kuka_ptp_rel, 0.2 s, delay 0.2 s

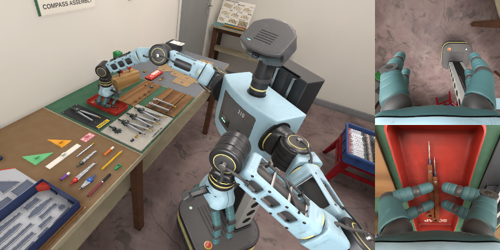R joints -66 141 -1 48 163 -61 -71, 518 -555 -1, 0 0 -100, 74 67 0, 12, tips 19 -14 109, 19 14 109, -19 14 109, -19 -14 109. L joints 91 72 -62 121 106 -114 142, 369 290 208, 1 0 -100, 0 -100 0, 112, tips 19 66 131, 19 -66 131, -19 -66 131, -19 66 131. Torso joints 599. Base. Camera 597 520 731, -37 -69 -62, -91 39 11

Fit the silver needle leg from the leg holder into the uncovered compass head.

R: PTP_REL {A1 3.06, A2 -2.24, A3 3.42, A4 1.74, A5 -6.31, A6 -1.62, A7 2.58}
R: GRIP(12.7)
L: PTP_REL {A1 0.05, A2 -0.06, A3 0.02, A4 -0.08, A5 0.03, A6 -0.07, A7 0.01}
